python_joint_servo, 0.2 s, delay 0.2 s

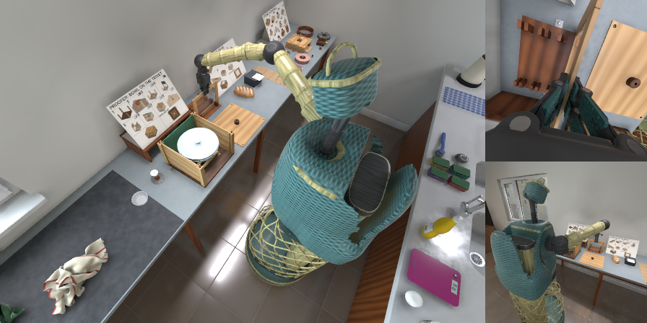R joints 106 34 45 60 -59 -68 -74, 950 -414 190, 0 0 -100, -100 3 0, 5. Torso joints 738. Base. Camera 65 565 1237, 28 -48 -83, -85 -52 2
arm.servo_j([1.855, 0.599, 0.785, 1.052, -1.023, -1.183, -1.288])
arm.gripper.move(0.005)
torso.move(0.738)
base.move(0.000, 0.000, 0.000)

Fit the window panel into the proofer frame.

arm.servo_j([1.918, 0.603, 0.782, 1.067, -1.011, -1.233, -1.285])
arm.gripper.move(0.000)
